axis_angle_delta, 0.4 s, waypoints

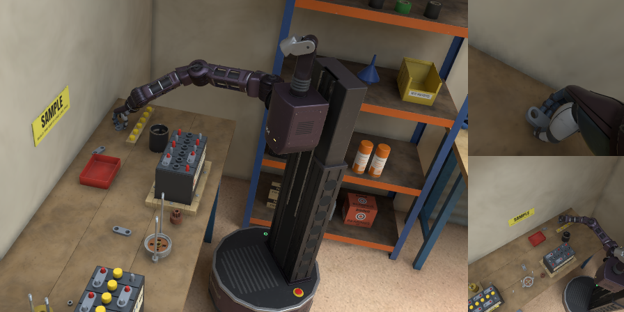R 595 -477 793, 0 0 -100, 61 -79 0, 23, tips 12 20 105, 20 55 105, 5 55 105, -8 33 56, -18 33 50. Base. Camera 902 1305 2011, -35 -72 -59, -93 35 13

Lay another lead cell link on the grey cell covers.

position: 0.0 -0.1 -0.2; rotation: -0.71 0.36 -0.60 0.1; gripper: 0.5; thumb: 0.3 2.7 -1.1; index: -0.2 -1.1 -0.4; middle: -0.1 -1.0 -0.5; ring: 0.0 0.0 -0.2; little: 0.0 0.0 -0.2
